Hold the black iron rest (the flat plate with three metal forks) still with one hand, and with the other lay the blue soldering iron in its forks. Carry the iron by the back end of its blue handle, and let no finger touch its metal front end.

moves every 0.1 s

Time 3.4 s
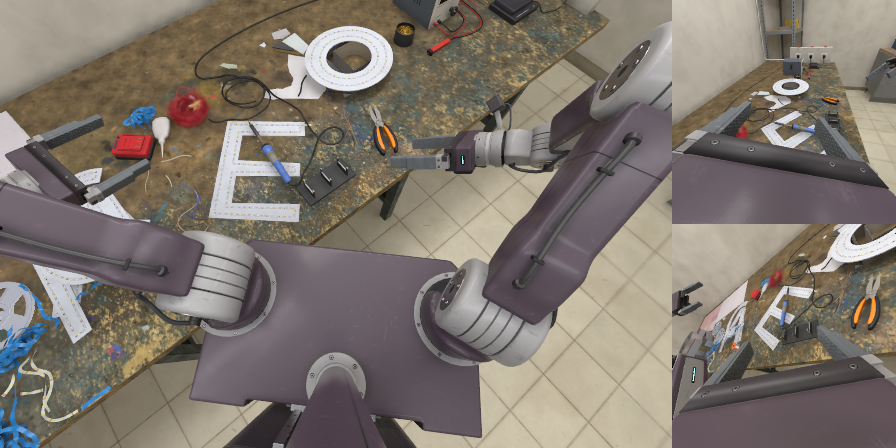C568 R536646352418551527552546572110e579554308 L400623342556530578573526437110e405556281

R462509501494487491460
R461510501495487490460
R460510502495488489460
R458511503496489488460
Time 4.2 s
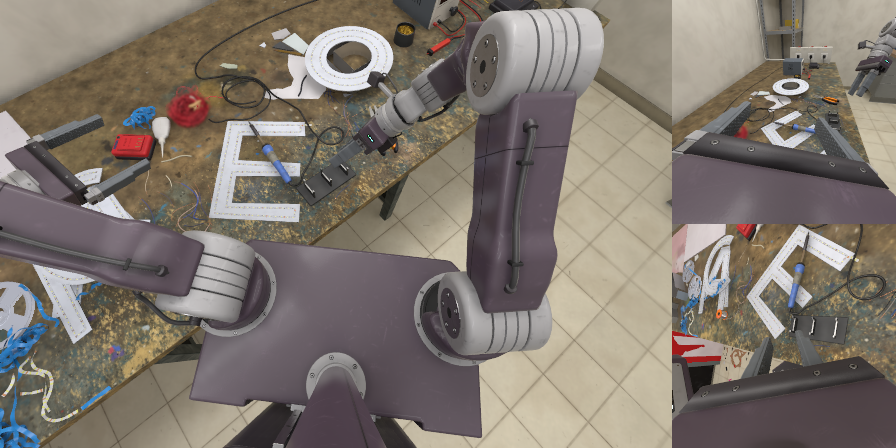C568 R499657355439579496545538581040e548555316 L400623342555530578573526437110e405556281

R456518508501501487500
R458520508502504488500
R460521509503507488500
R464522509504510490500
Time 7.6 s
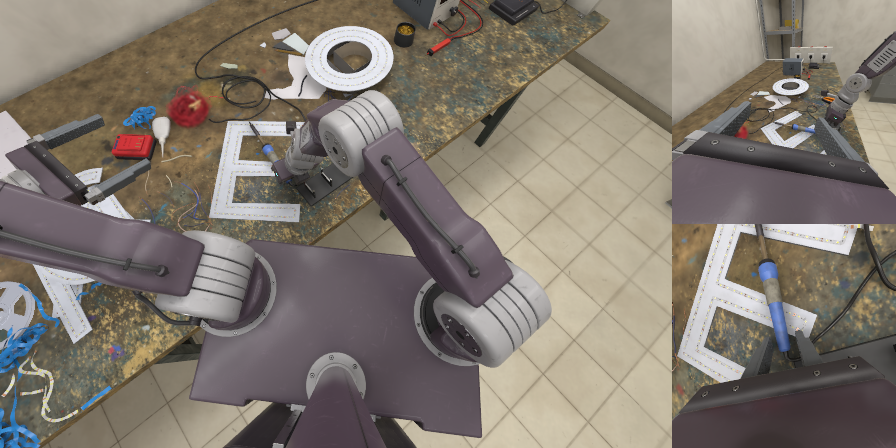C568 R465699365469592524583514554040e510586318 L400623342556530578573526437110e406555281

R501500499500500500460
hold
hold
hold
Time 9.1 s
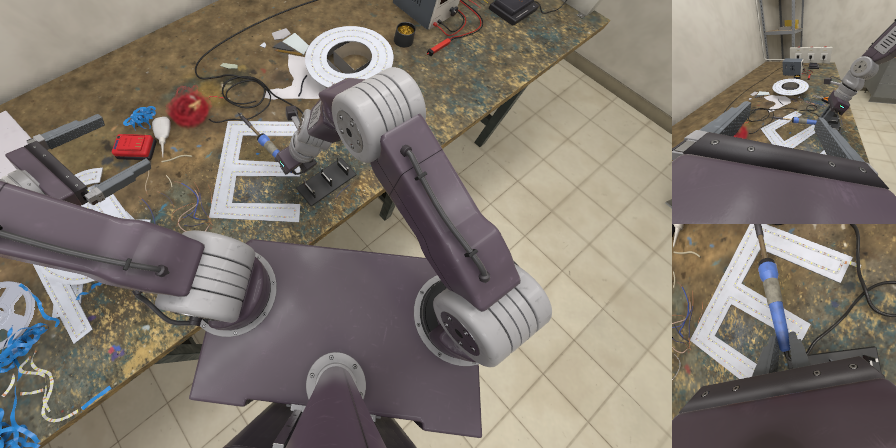C568 R468686367465591524573510568019e515575317 L400623342556530578573526437110e406556281

R512487504505486499500
R512489504505485499500
R513490505505484500500
R514491505506484500500
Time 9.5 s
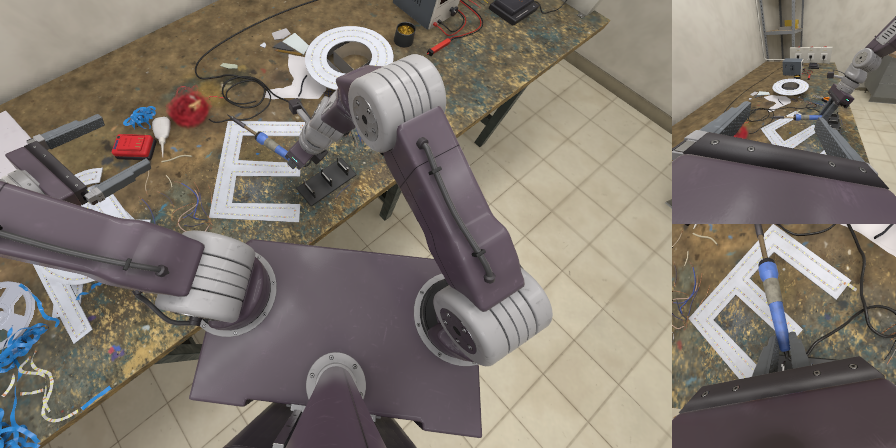C568 R473682369461590522556504583019e520572319 L400623342556530578573526437110e406556281

R515491506506483500500
R515493506506483499500
R516494506506483499500 L503500499
R516495506506483499500 L511505502498500501500
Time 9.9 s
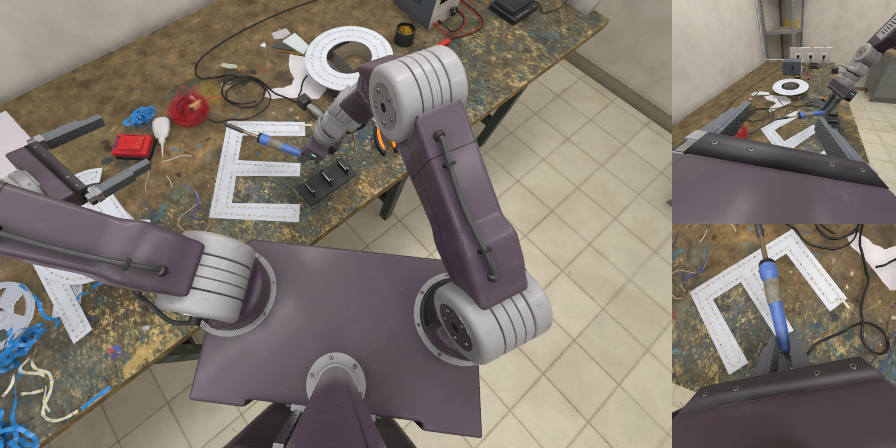C568 R479679372457588519534496594019e526570321 L400623342556530578573526437110e406556281

R516495506506483500500 L523511506496501502500
R517496506506483500500 L535517509494501504500
R518497506506483499500 L544522511492501505500
R518498506506483499500 L547525511491501505500
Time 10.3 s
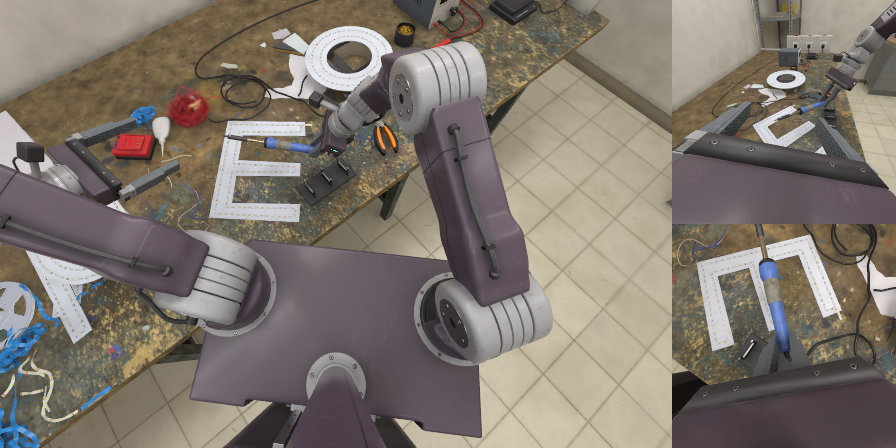C568 R486677375453587515509487599019e532571323 L414630346555538574572524435110e411551285

R518499505506483500500 L547527510491501505489
R519499506506483500500 L547528509490501505500
R520499506506483499500 L546528508490502506500
R520500506506483499500 L546529507489502506500
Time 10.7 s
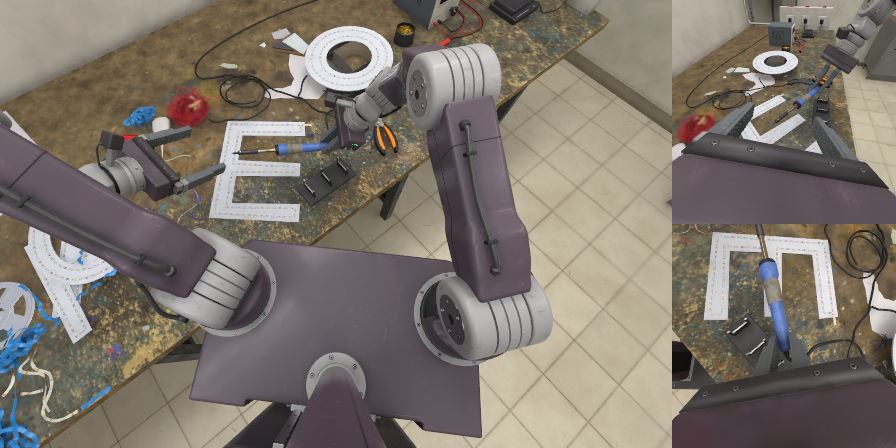C568 R493677377451586510483479596019e537574326 L433642350553552567569520430099e418547293

R521501506506483500500 L545530507489501506500
R522502506506483500500 L545532505489501506500
R524503506506484500500 L544533503489502506500
R526503507506484499500 L543534502488502507500
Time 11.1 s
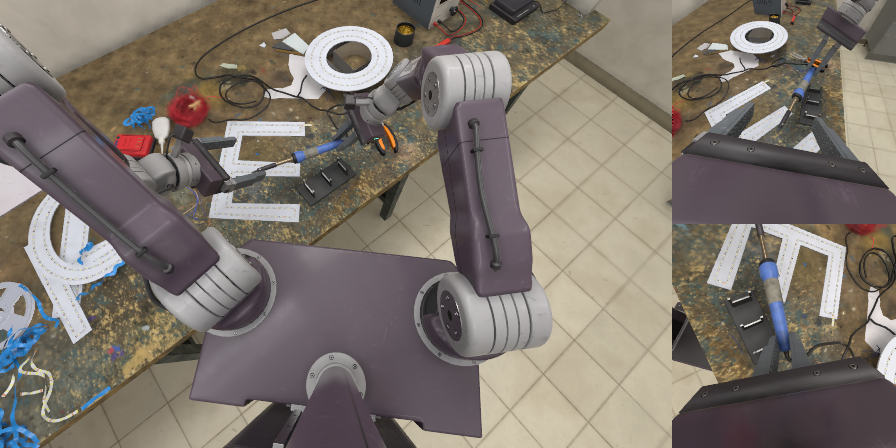C568 R502678380449586505460471587019e543578329 L452656353549566557566514426099e426548306

R528504507505484499500 L541536501488501507500
R531507506504487500500 L540537498487501507500
R531508506503492500500 L538538496487501507500
R528507504502496500500 L534536495488502507500
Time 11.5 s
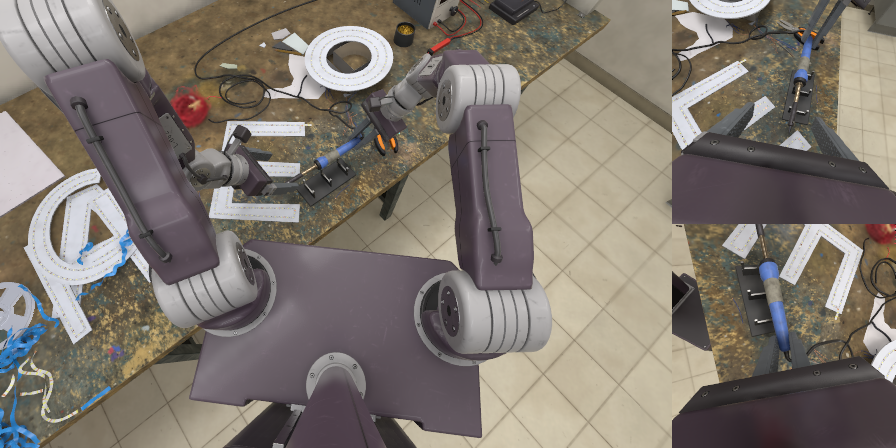C568 R514681384449586501444466576019e550585331 L468672353543580542563506423099e440554321

R522506502 L528532494489502506500
R512504500 L520525494492501505500
L513519495494500504500
R500498499 L507510496
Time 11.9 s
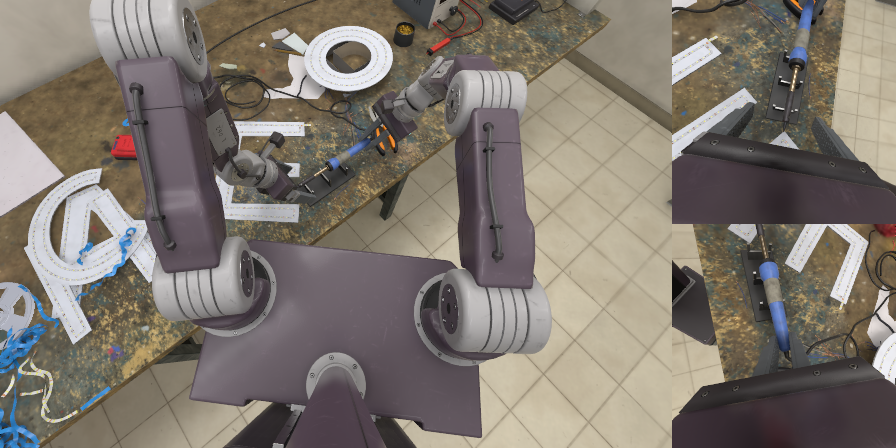C568 R520684384449586501443466575019e553587332 L477684351538588530561500421099e452560329

L502503498499500501500
hold
hold
hold
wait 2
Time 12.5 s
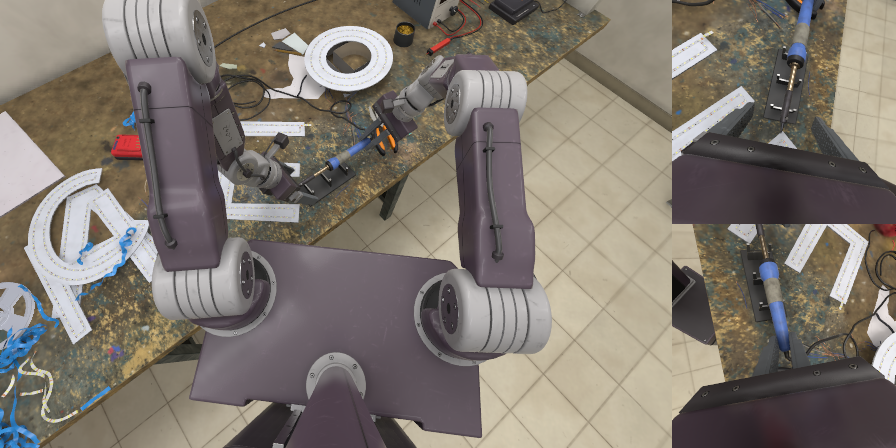C568 R520683385449586501443466575019e553587332 L478685351537588529561500421099e453561330

R498499499 L500498498
hold
hold
hold
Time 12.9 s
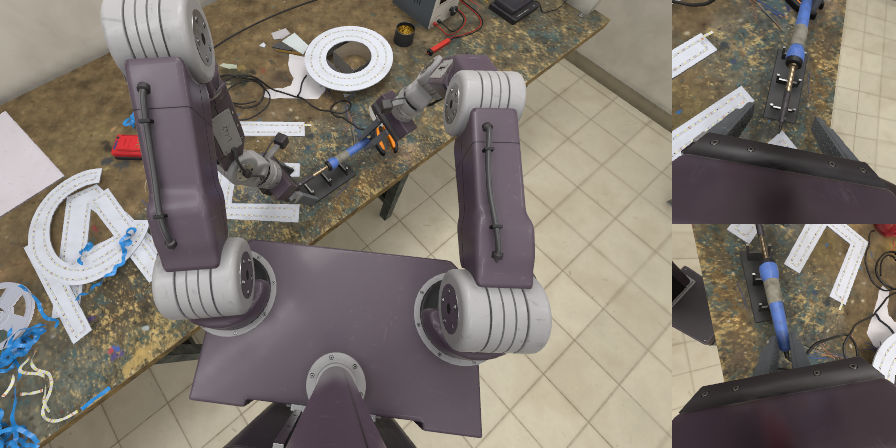C568 R520683385449586501443466575019e553587332 L478685351537588529561500421099e453561330

L501505500
L502511501
L503516502
L503518503
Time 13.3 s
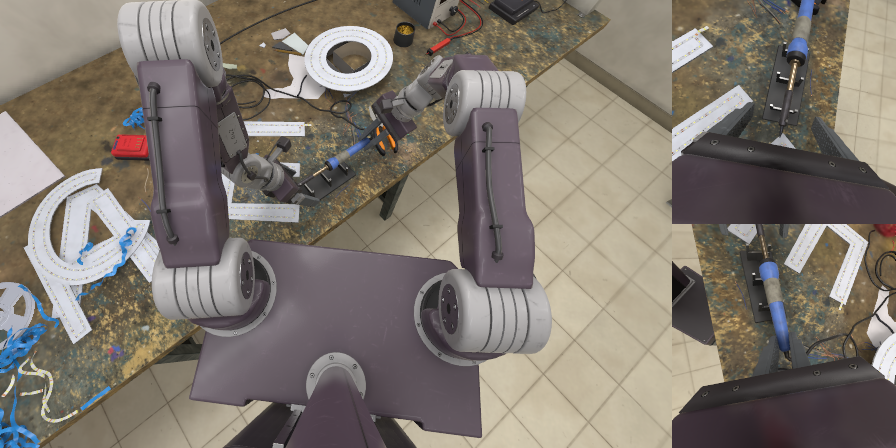C568 R520683385449586501443466575019e553587332 L479690352537588529561500421099e453565333

L503519502500499500500
L504518502
L504516501
L503514501
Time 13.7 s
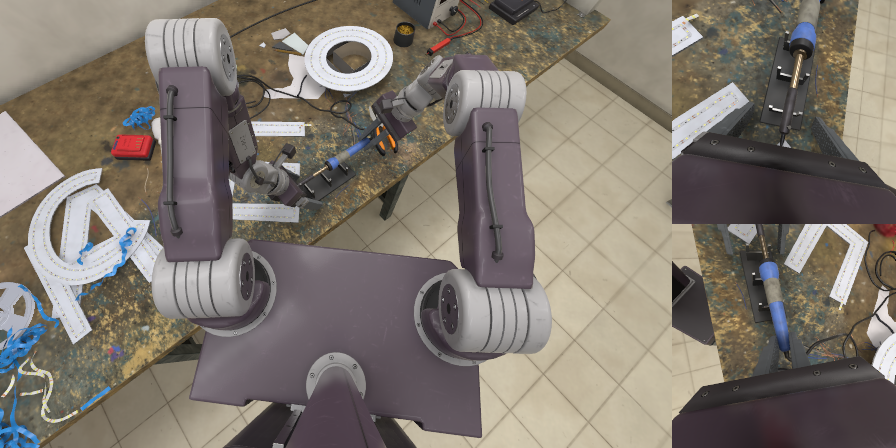C568 R520683385449586501443466575019e553587332 L480698353537588529562500421099e455573337

L502510501
L501506500
hold
L500500500
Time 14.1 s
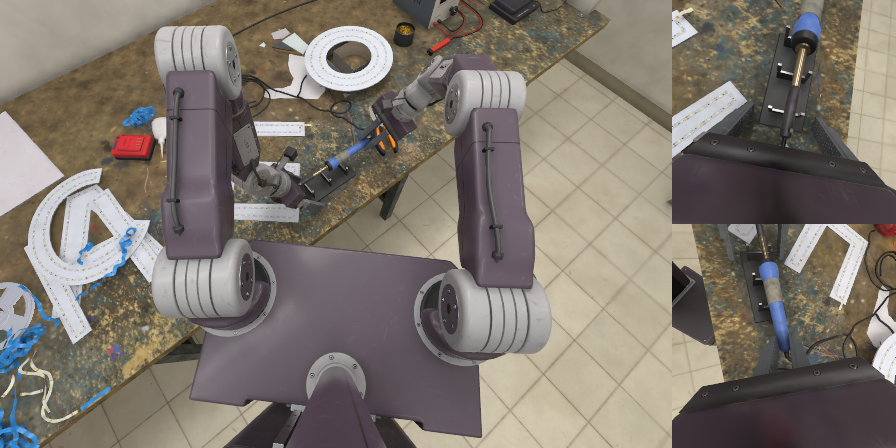C568 R520683385449586501443466575019e553587332 L481700353537588529562500422099e455577339

hold
L500499499500500500460
L500499499500500500460
L500499499501500500460
L500499499501500500460
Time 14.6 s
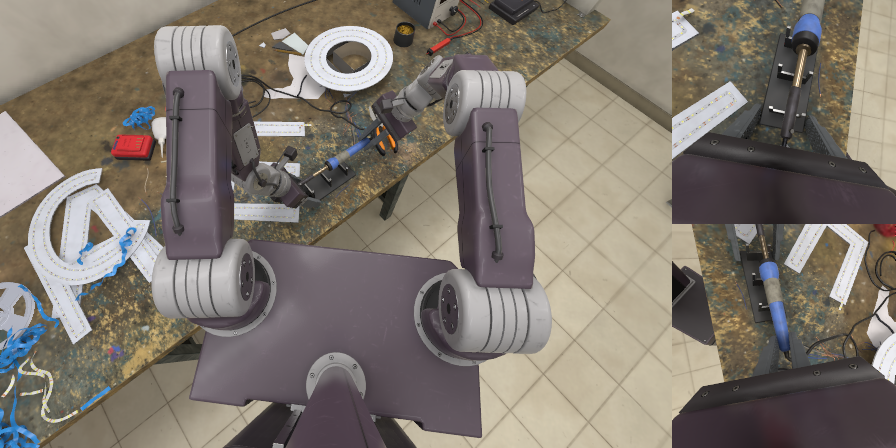C568 R520683385449586501443466575019e553587332 L481700354537588529562500422075e455577339

L500499498500500500490
L500499499500500500490
R500498498 L500499499500500500490
hold
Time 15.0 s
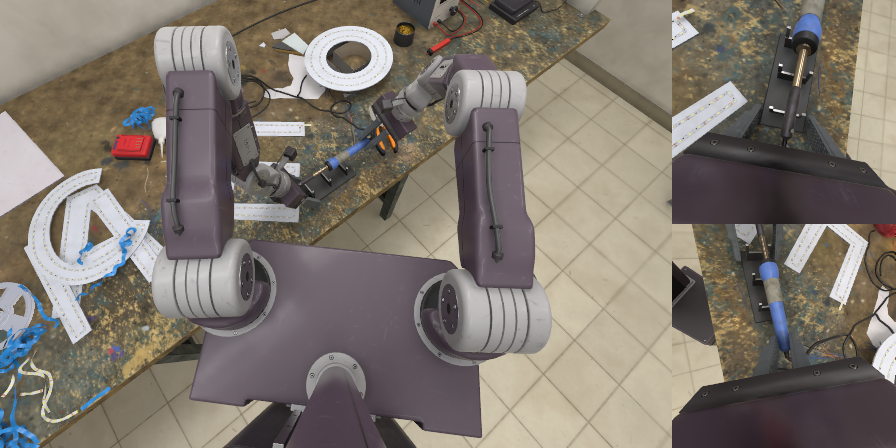C568 R520683384449586501443466575019e553587332 L481700353537588529562500422075e455577339

hold
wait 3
R497502497
R494504495500499500500
R492506493
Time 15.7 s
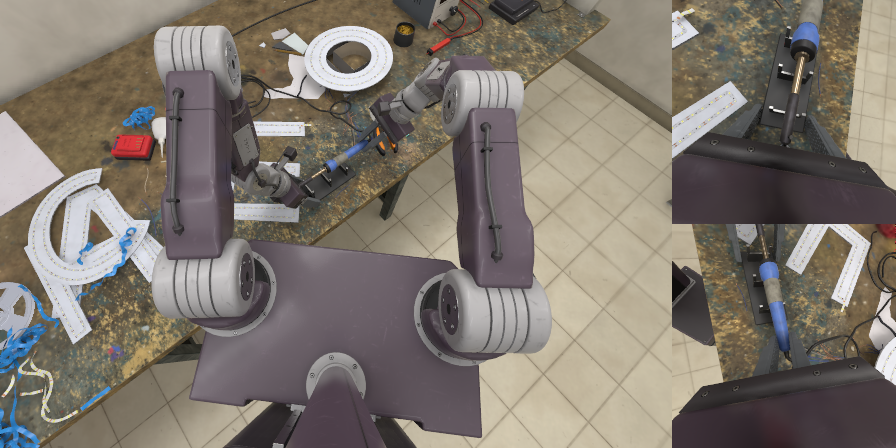C568 R518685383449586500443466575019e552587332 L481700354537588529562500422075e455577339

R491507493501499500500
R490508493501499500500
R491508492500499500500
R491509492
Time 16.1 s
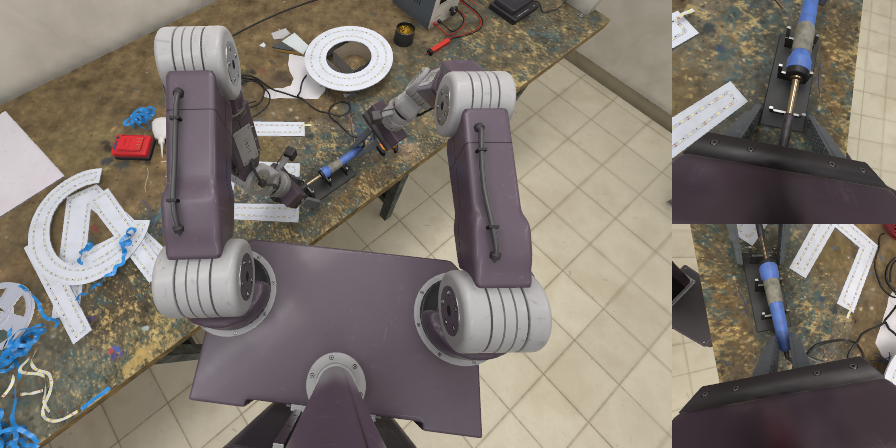C568 R514689381450586500442466574019e550588332 L481700354537588529562500422075e455577339

R492509493
R494508494
R497507495
R498505497
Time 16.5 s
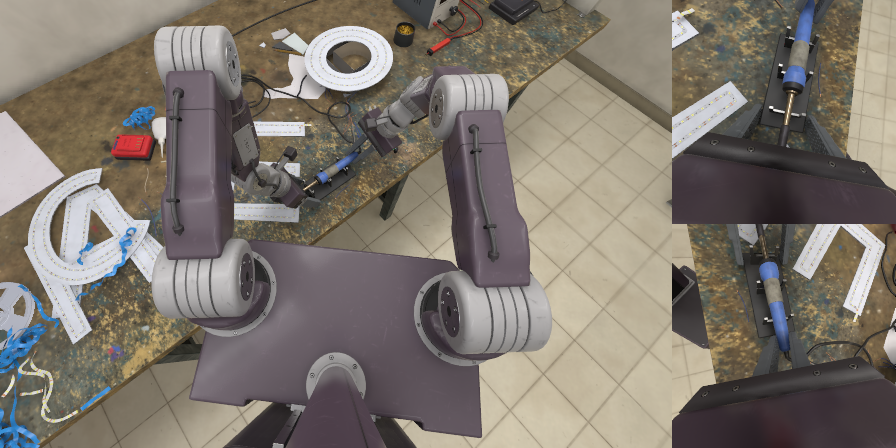C568 R512693379450586500442466574019e548589332 L481700354537588529562500422075e455577339

R499503498
hold
hold
R500499499500500500500
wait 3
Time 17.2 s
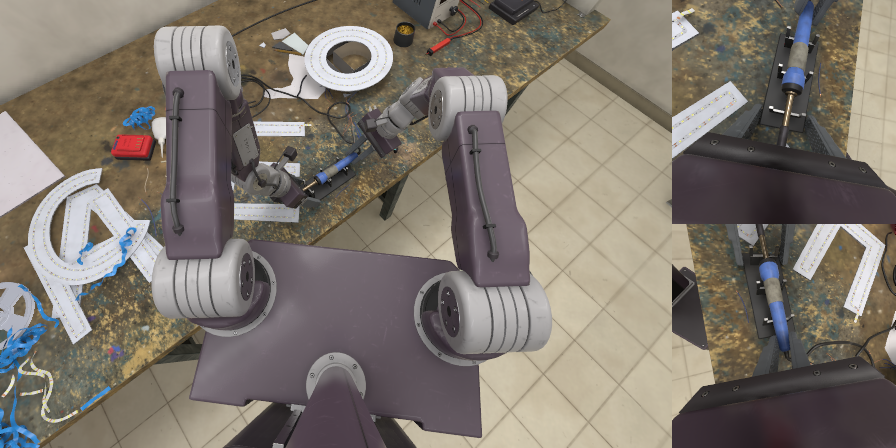C568 R512693379449586500442466574019e548590333 L481700354537588529562500422075e455577339

R500499499500500500527
hold
hold
hold
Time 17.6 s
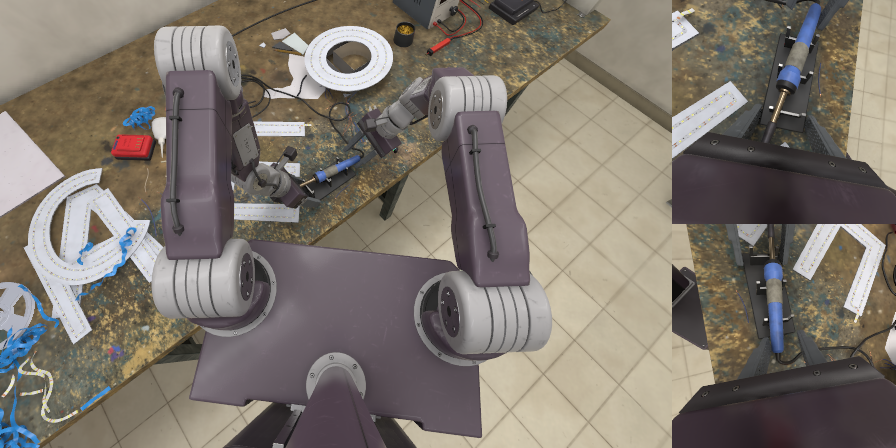C568 R512693379449586500442466574046e548590333 L481700354537588529562500422075e455577339

hold
R502493499501500500500
R505486499
R509475498
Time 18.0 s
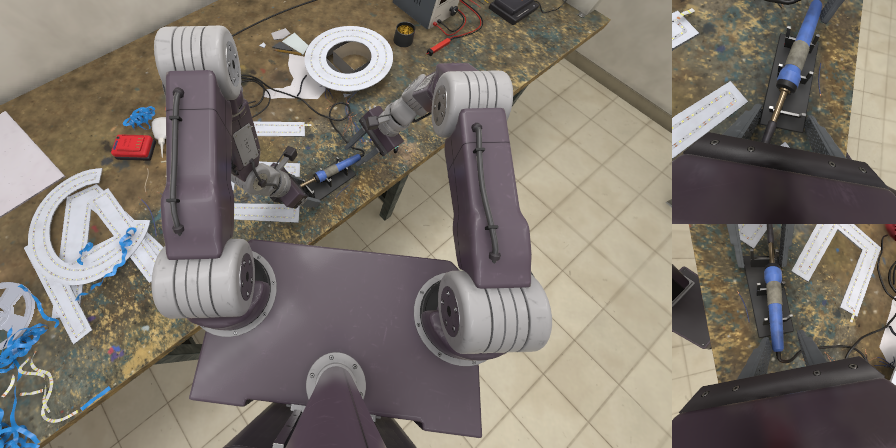C568 R513689379449586501442465574046e549587332 L481700354537588529562500422075e455577339

R512465497500500499540 L501499499500500500529
R516458497500500499540
R519455496499500500540
R521460495499500500540
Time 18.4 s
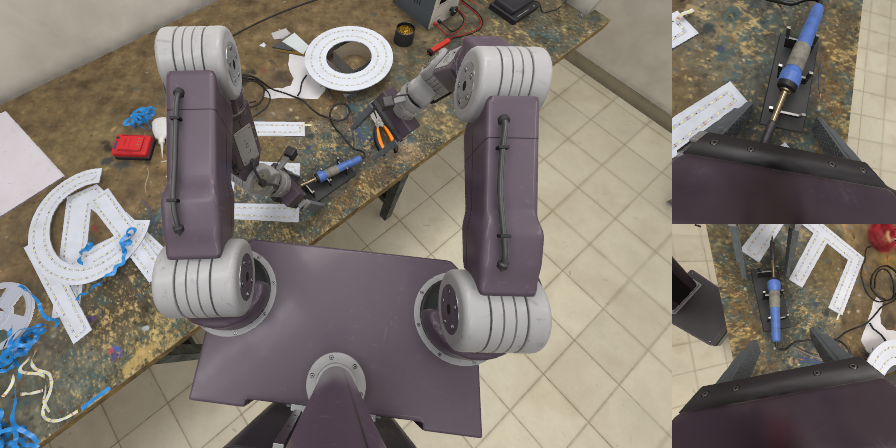C568 R520672378450586501442466574086e552574328 L481700354537588529562500422104e456577339

R519469495500499500524
R512482496
R505492498 L499499499
R501498499499500500500 L497494497
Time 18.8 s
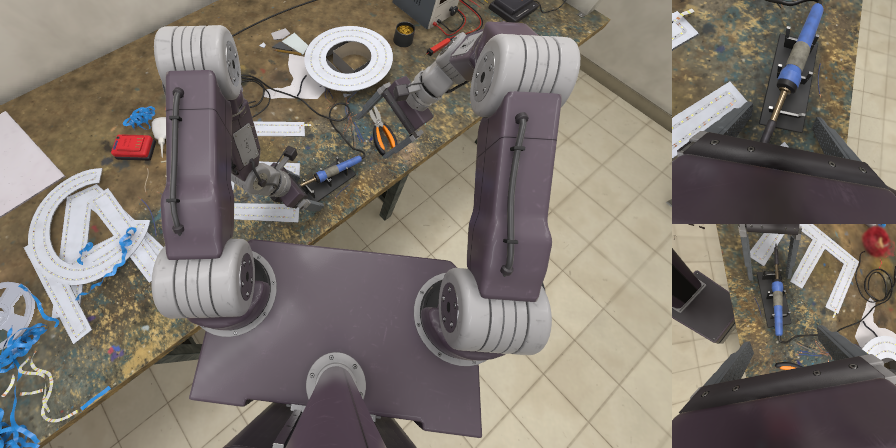C568 R524665377450586501442465573110e555569325 L481700354537588529562500422104e455576339

L495486495
L491476492500500501500
L488468489498500502507
L483463485496500505500
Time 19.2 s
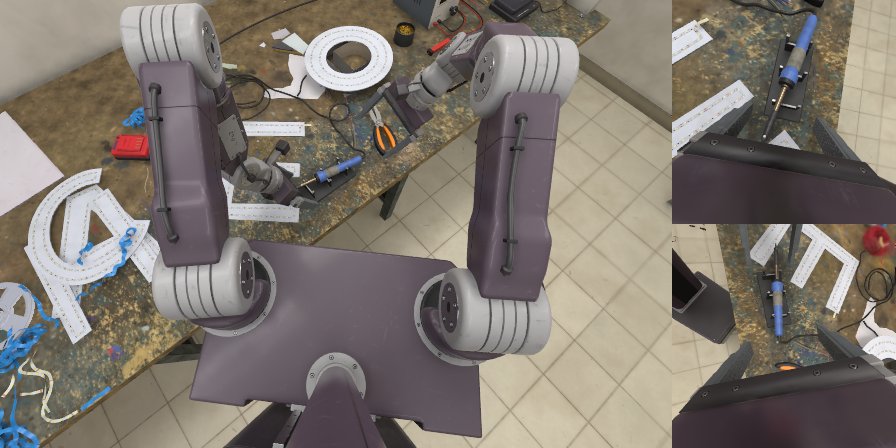C568 R524665377450586500442466574110e555569325 L476689350535590528562500422109e453567334

L480461483494500508500
L479465482493500509500
L481473484493500508500
L487485490495500505500
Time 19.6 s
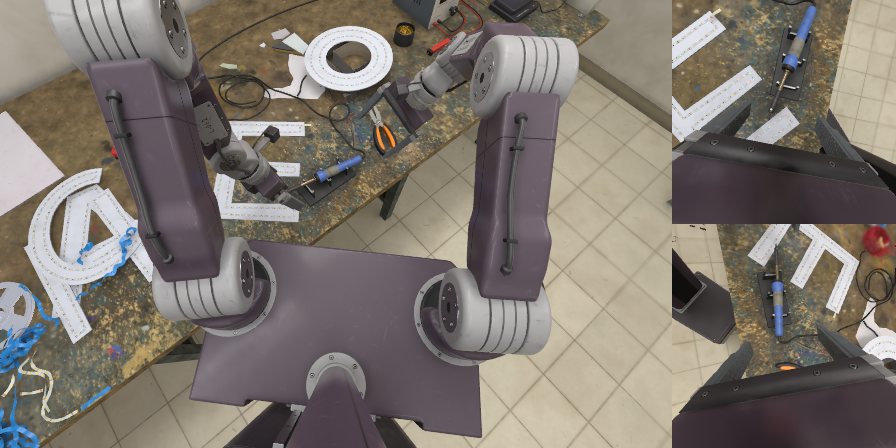C568 R524665377450586500442466574110e555569326 L468676344525595520562500422110e453549320

hold
R500500499 L499500499
hold
hold
hold
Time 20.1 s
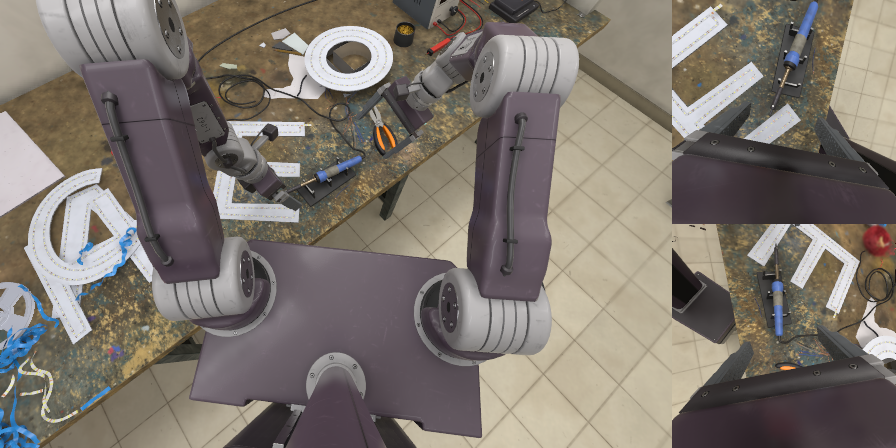C568 R524666377450586500442466574110e555569325 L467675343524595518562499422110e453548318

hold
L500500498
hold
hold
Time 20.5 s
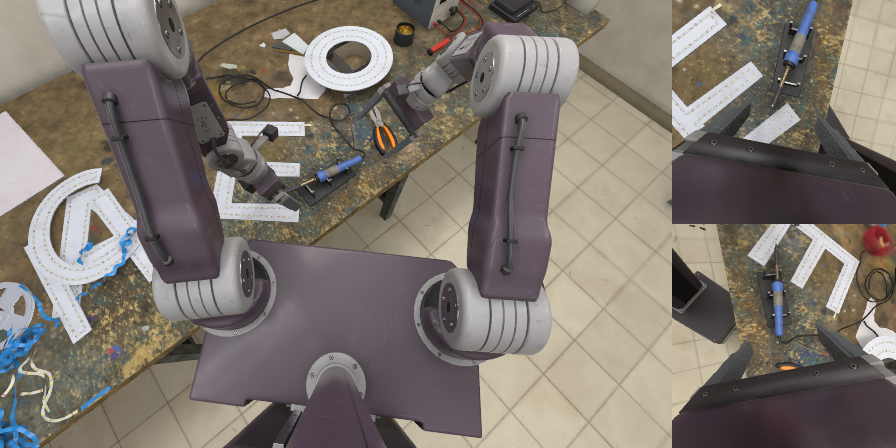C568 R524665377450586500442466574110e555569325 L467676343524595518562499422110e453548318

L501499499
hold
hold
hold
hold
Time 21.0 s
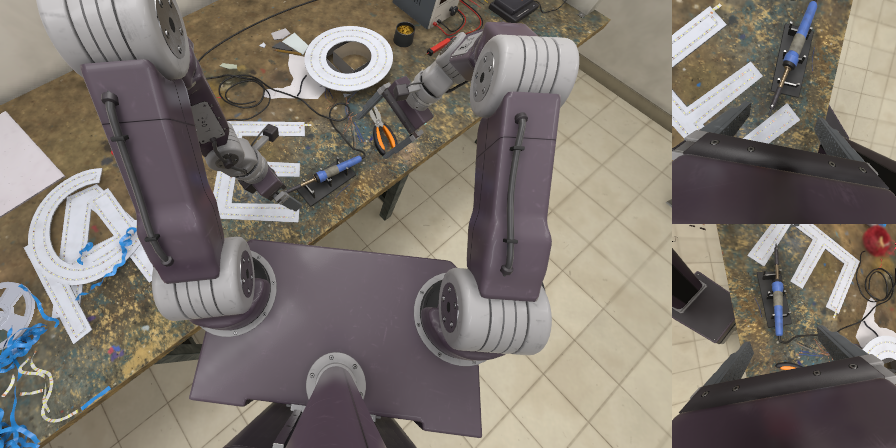C568 R524665377450586500442466574110e555569325 L468675343524595518562499422110e453548318

hold
hold
hold
hold
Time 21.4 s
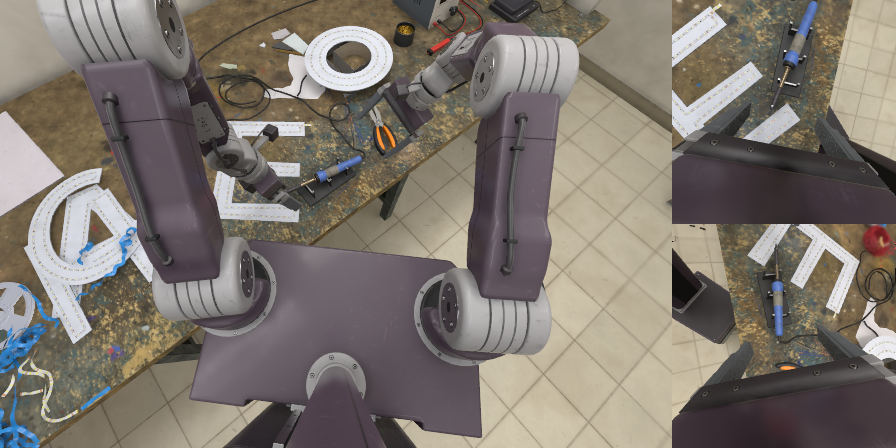C568 R524665377450586500442466574110e555569325 L468675343524595518562499422110e453548318

done
